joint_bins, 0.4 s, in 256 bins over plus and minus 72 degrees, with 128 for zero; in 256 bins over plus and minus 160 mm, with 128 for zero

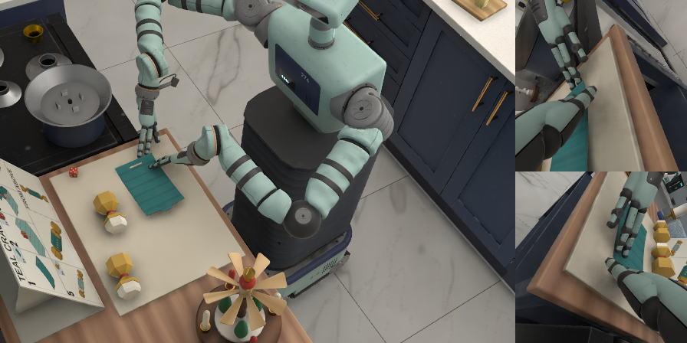R joints 63 74 -58 123 83 -65 21, 475 -202 9, 16 -23 -96, 52 85 -12, 23, tips 47 87 63, 22 118 84, 3 128 87. L joints 70 34 -58 110 76 -92 42, 475 -5 7, 18 21 -96, -45 88 11, 24, tips 47 -87 62, 22 -121 81, 2 -128 87. Torso joints 210. Base. Camera 1045 838 1433, -43 -42 -80, -79 60 11

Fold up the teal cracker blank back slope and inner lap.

131 127 128 129 130 125 130 81 128 128 128 129 129 127 129 127 127 128 128 128 128 128 128 128 76 128 128 128 128 128 128 129 128 127 128 128 128 128
